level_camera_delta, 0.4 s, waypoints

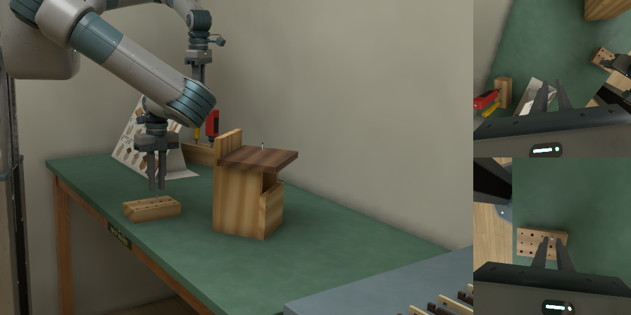R -231 519 1663, 0 100 0, 84 0 54, 20. L -123 282 1920, 0 100 0, -34 0 -94, 20. Base. Camera 599, 1 25 97, 100 -3 0

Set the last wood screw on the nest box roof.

R500525501 L500500500500500500501 B500500500
